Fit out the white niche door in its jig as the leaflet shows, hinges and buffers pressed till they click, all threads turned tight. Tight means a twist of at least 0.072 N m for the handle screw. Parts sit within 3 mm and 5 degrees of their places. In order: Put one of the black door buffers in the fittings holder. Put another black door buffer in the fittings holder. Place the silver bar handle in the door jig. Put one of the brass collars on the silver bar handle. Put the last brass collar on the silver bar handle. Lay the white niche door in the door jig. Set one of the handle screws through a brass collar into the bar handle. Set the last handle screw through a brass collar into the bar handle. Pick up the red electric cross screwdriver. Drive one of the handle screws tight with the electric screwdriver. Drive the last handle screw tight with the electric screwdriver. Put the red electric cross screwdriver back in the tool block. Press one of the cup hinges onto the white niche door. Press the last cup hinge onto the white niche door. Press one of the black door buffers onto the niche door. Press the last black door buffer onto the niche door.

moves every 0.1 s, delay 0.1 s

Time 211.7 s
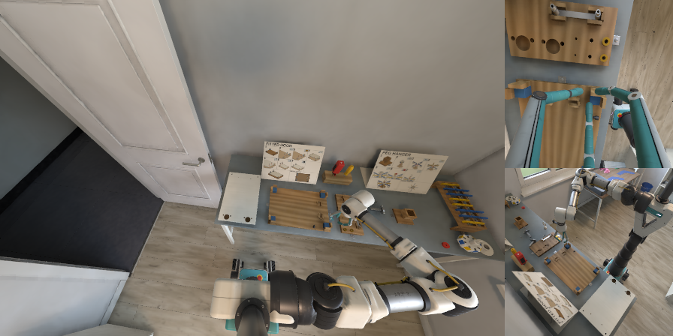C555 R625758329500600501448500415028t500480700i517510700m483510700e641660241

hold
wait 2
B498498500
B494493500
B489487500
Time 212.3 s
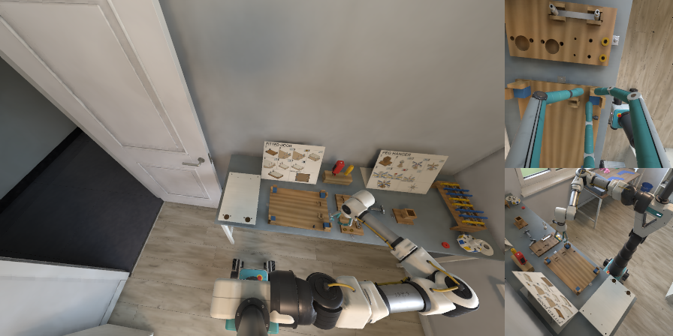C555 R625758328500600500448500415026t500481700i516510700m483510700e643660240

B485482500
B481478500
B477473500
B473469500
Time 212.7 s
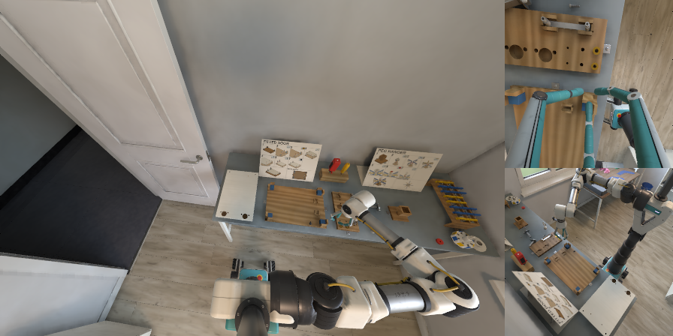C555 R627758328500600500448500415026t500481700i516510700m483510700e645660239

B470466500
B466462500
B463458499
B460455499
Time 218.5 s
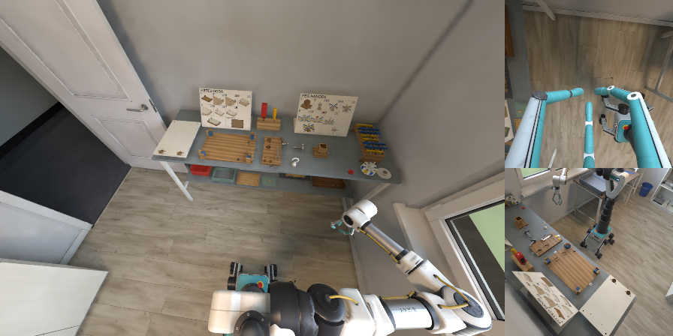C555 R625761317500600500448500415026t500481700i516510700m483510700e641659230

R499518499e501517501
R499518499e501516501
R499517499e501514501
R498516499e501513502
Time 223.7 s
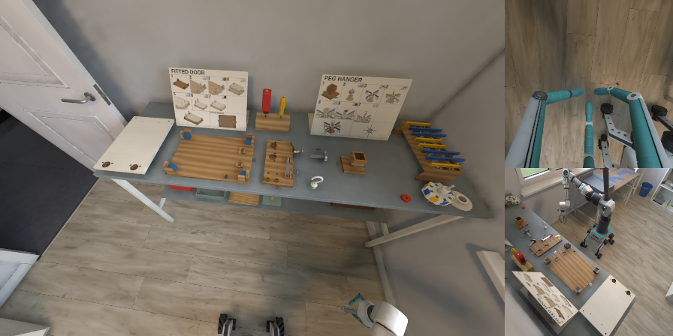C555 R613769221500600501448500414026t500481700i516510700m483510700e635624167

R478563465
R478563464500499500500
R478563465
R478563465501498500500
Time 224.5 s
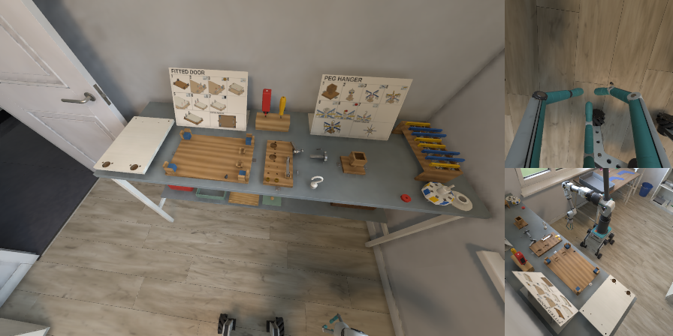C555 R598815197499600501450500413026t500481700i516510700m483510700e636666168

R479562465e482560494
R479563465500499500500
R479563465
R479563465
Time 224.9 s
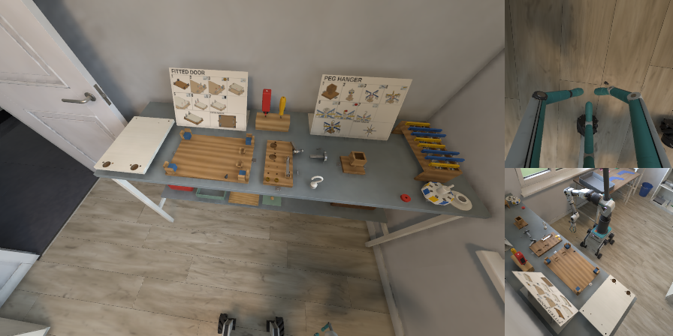C555 R591837186500600500451500413026t500481700i516510700m483510700e630686166

R479562466500499500500
R481557469
R484552474
R489543482
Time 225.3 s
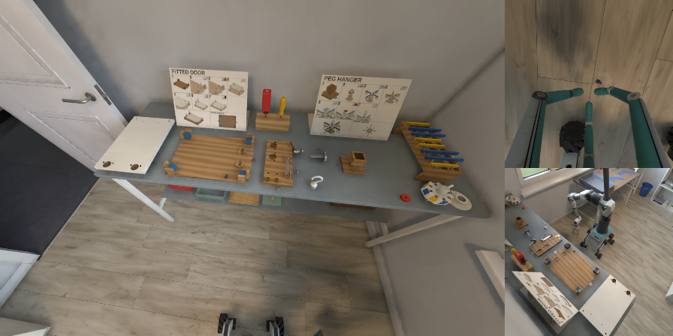C555 R585855176500600500452500412026t500481700i516510700m483510700e622700162

R493535488
R497526494
R498520497
hold
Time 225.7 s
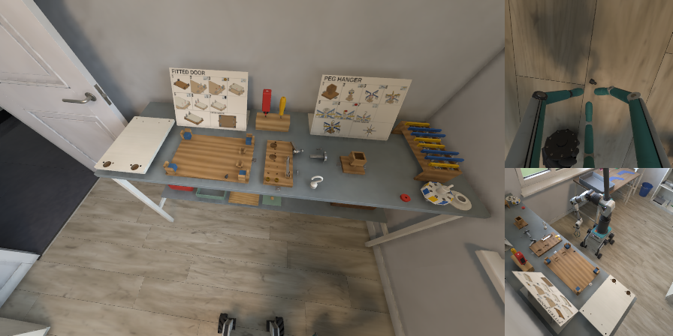C555 R582869171500600500452500412026t500481700i516510700m483510700e612712158

R499505499
hold
hold
R500499500
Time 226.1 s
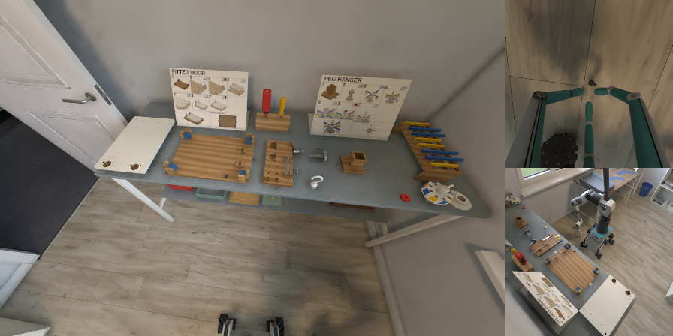C555 R582872171500600500452500412026t500481700i516510700m483510700e611714158

hold
hold
hold
R501499501
R502499502
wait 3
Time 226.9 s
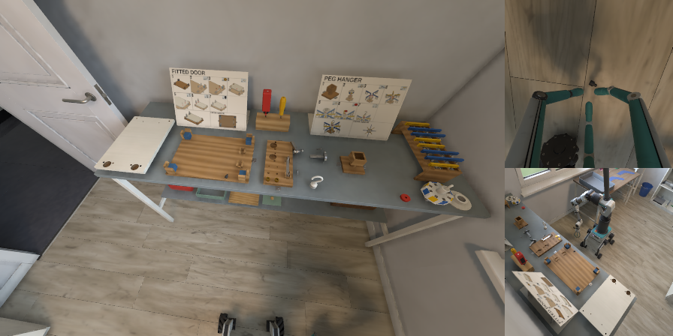C555 R583872171500600500452500412026t500481700i516510700m483510700e611714158

R503503499500499499500
R506509499
R510515499
R512520500500499500500
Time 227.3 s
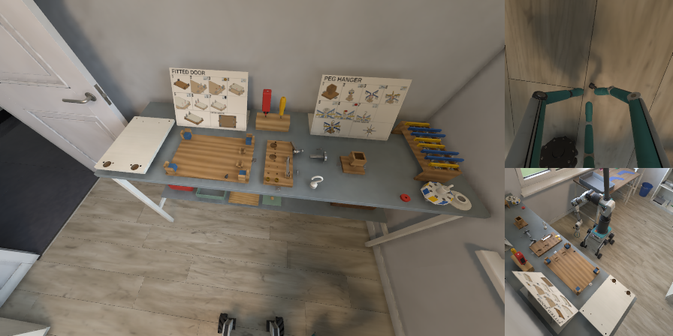C555 R585874171500600500453500412026t500481700i516510700m483510700e609715158

R511521499
R506519500500499500500
R503514499
R501510500
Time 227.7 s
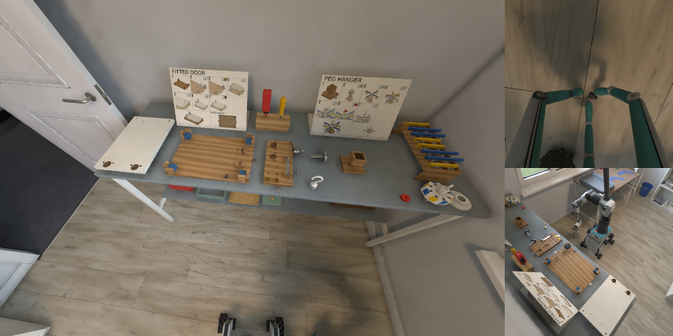C555 R587881171500600500454500411026t500481700i516510700m483510700e604720158

hold
R499502500
hold
hold
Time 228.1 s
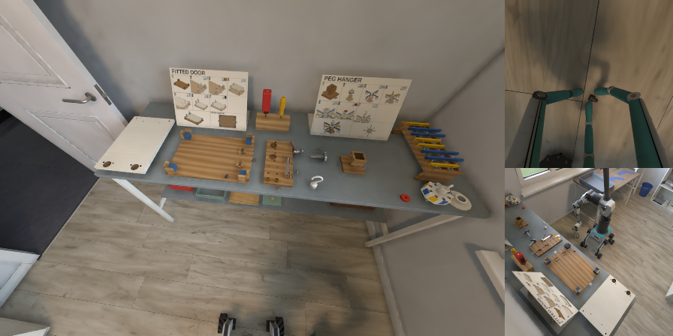C555 R588883171500600500454500411025t500481700i517510700m484510700e602721158

Rt500503500i497498500m503498500
Rt500505500i495497500m505497500
Rt500505500
Rt500505500i495497500m505497500
Rt500505500i495497500m505497500
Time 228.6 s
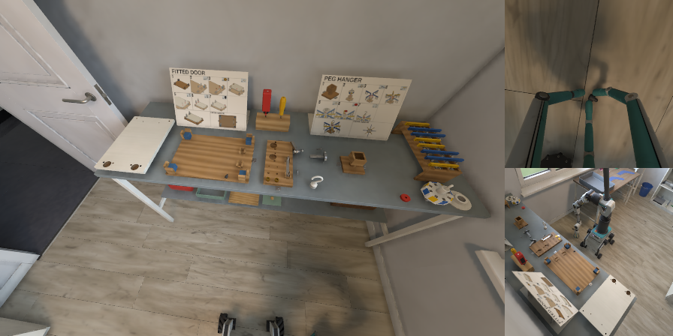C555 R587883171500600500454500411016t500486700i512507700m487508700e602721158

Rt500501500i498499500m502499500
Rt500503498i494497497m506496497
hold
Rt500502499
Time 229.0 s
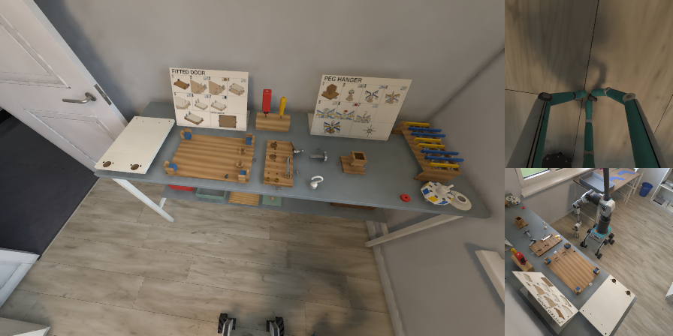C555 R588883171500600500454500411010t500490698i511504699m488505700e602722158

Rm506499498
hold
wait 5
R500491500
R501482501
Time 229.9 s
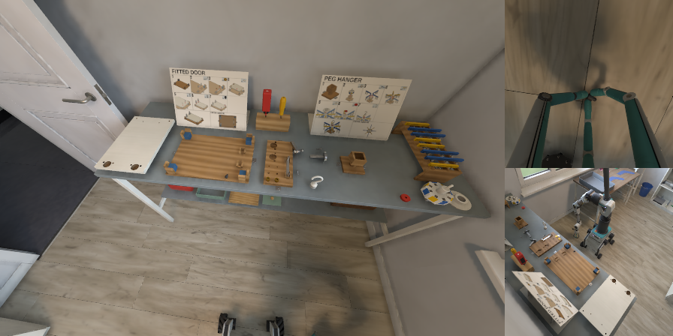C555 R588883171500600500454500411009t500491698i511504699m488504699e602721158

R504470504501499499500
R506461509
R511452516502497498500
R516445524503496497500
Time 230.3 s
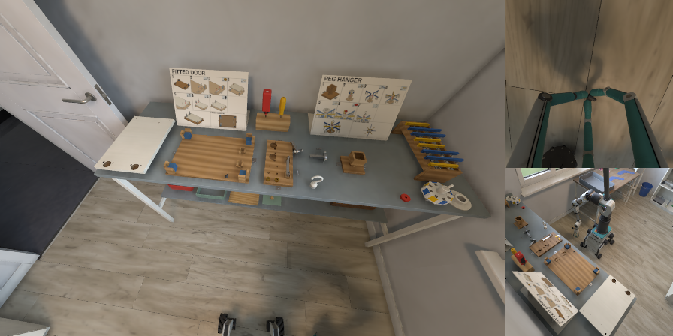C555 R589873173501600501454501411009t500491698i511504699m488504699e613712160

R520441530504495496500
R522440533504495495500
R522440534504494495500
R522440534504494495500
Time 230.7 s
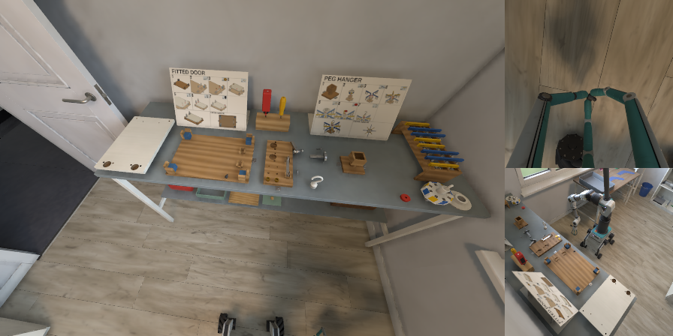C555 R596854183506600505460507409009t500491698i511504699m488504699e625696164

R523440534504494495500
R523440534505494495500
R523440534505494495500
R523439534505495495500
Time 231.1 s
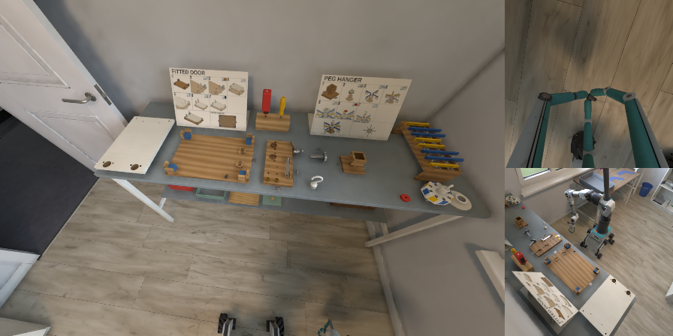C555 R604834194511599510467513407009t500491698i511504699m488504699e633680167

R523439534504495495500
R522440534504495495500
R522440534504494495500
R522440534504494495500
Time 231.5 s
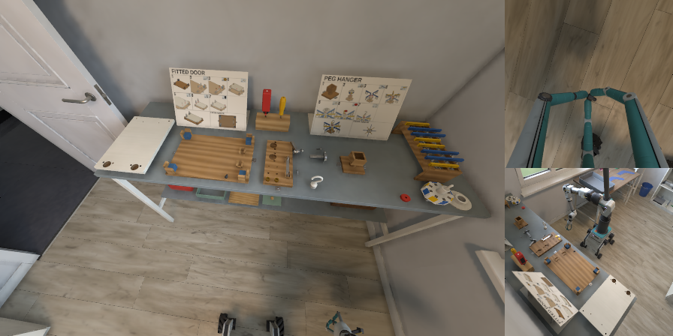C555 R612814206516597516473519406009t500491698i511504699m488504699e637662169

R523439535504494495500
R523440534503495494500
R522440534503495494500
R522440534503495494500
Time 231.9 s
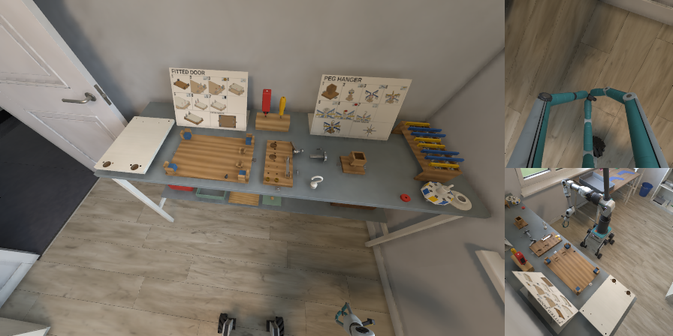C555 R620794218521596521481525405009t500491698i511504699m488504699e638645169

R522440534504494494500
R523440534504494494500e494455496
R523440534504495494500e492457495
R522440534503495494500e491458495
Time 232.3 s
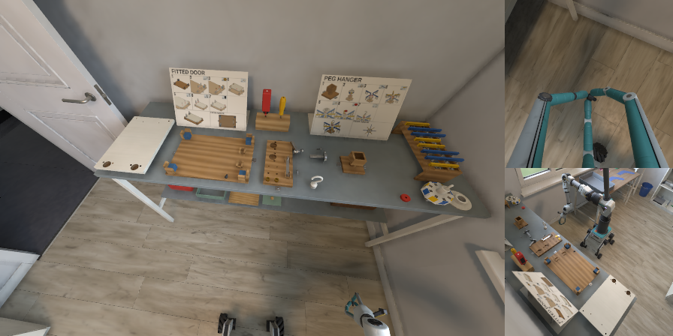C555 R628775230525593526489529405009t500491698i511504699m488504699e636629168

R522440533503495494500
R522440533503495494500
R520445530504495494500
R518452527503495495500
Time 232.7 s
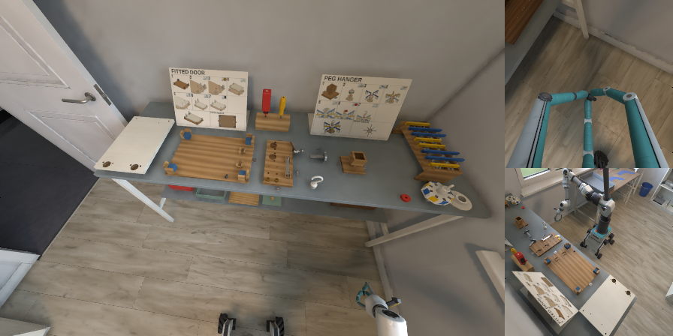C555 R636755242530590530496533406009t500491698i511504699m488504699e632614168

R513464520502497496500
R509474513502498497500
R504486507
hold
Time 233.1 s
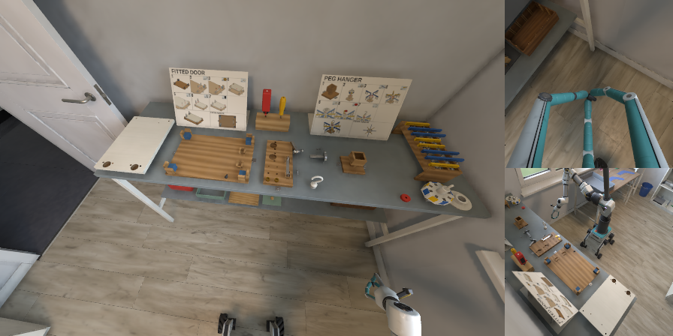C556 R641744248533588533501535406009t500491698i511504699m488504699e629607168

R500497500
hold
hold
hold
hold
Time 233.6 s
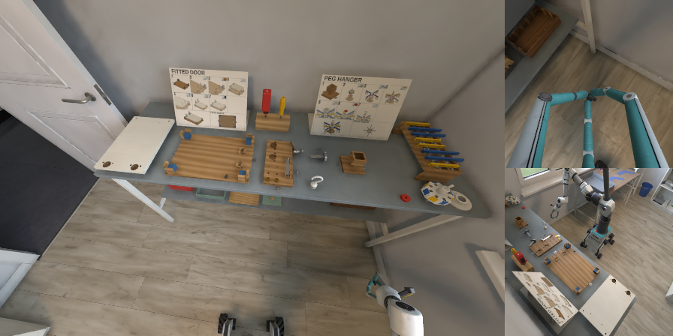C555 R641743249533588534502536407009t500491698i511504699m488504699e629606168

hold
R498498498
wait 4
R500498499
R500495499
R500491500e500493504
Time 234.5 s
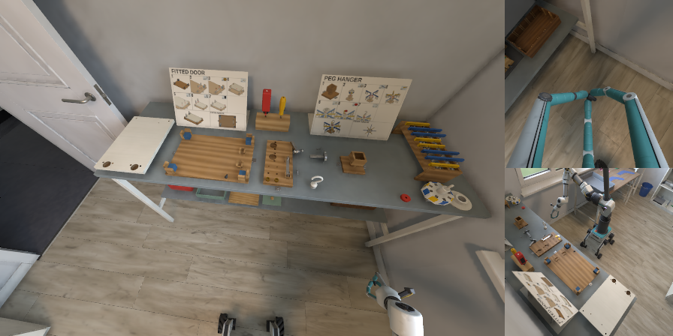C555 R641742249533588534502536407009t500491698i511504699m488504699e628606168

R499486500e500487505
R499481500e501483505
R499478499e501481503
R499474499501500500500e501478502
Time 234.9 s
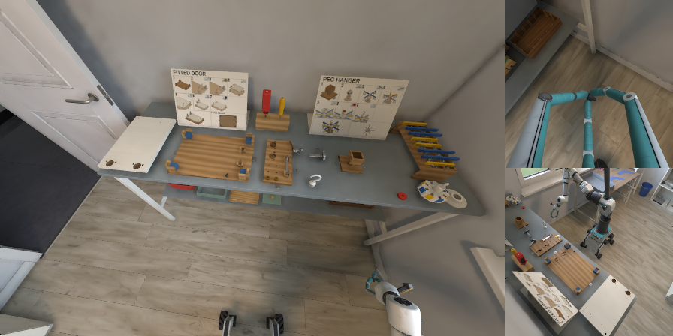C556 R641743255533588535502536407009t500491698i511504699m488504699e628605175

R499471499e500475501
R499467499e499471500
R499465499e498470500
R499466500e499471500
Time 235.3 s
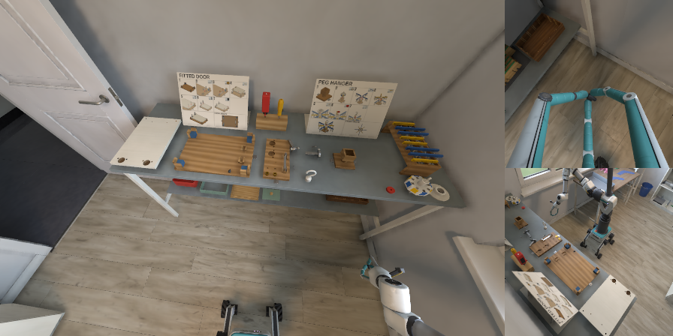C555 R642745269533587535502537407009t500491698i511504699m488504699e628607189

R499468499e500473499
R499471499e501476499
R500472499e501477498
R499473500e501479498
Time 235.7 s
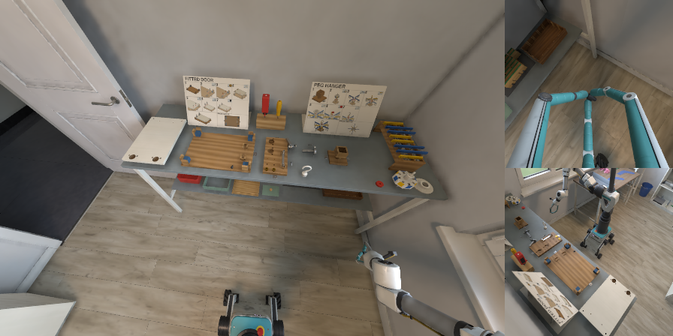C555 R643747285533588535502537407009t500491698i511504699m488504699e629609203

R499474499e501479499
R499473499e501478499
R499473499e501478499
R499473499e501479499
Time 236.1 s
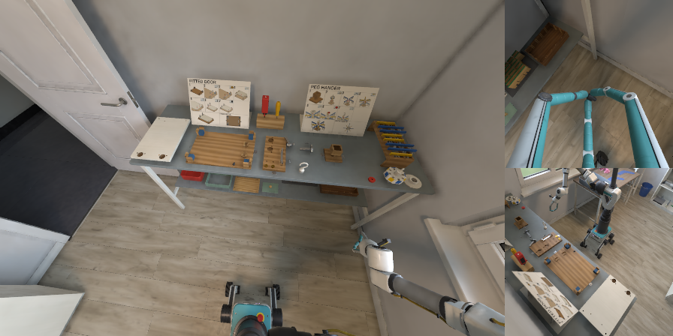C555 R644748295533588535502537407009t500491698i511504699m488504699e629612214

R499474499e501479499
R499472500e500477499
R499471499e499476500
R499472499e499476500
